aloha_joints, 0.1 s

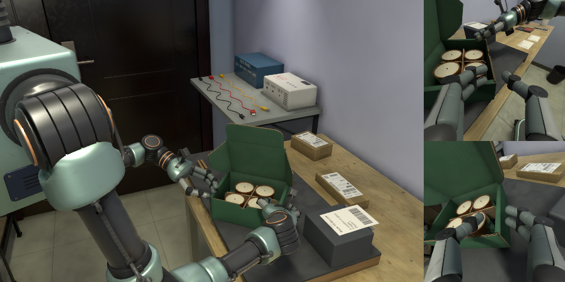R joints 4 12 84 72 -46 42, 599 -178 134, 69 61 -39, 51 -79 -34, 37, tips 0 -27 145, 12 27 146, -12 27 146. L joints 0 -6 90 63 -74 7, 484 -7 147, 28 -89 -35, -96 -30 0, 24, tips 0 21 146, 12 -20 147, -12 -20 146. Torso joints 920. Base. Camera -39 -684 772, 55 69 -47, 77 -64 -3
[0.008, -0.099, 1.570, 1.093, -1.293, 0.115, 0.19, 0.000, 0.021, 0.146, 0.012, -0.020, 0.147, -0.012, -0.020, 0.146, 0.070, 0.217, 1.462, 1.265, -0.808, 0.725, 0.29, 0.000, -0.027, 0.145, 0.012, 0.027, 0.146, -0.012, 0.027, 0.146, 0.920, 0.000, 0.000, 0.000]

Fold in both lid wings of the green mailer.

[0.015, -0.088, 1.554, 1.104, -1.291, 0.113, 0.19, 0.000, 0.021, 0.146, 0.012, -0.020, 0.147, -0.012, -0.022, 0.146, 0.052, 0.217, 1.474, 1.292, -0.811, 0.709, 0.32, 0.000, -0.029, 0.145, 0.012, 0.028, 0.147, -0.012, 0.028, 0.147, 0.920, 0.000, 0.000, 0.000]
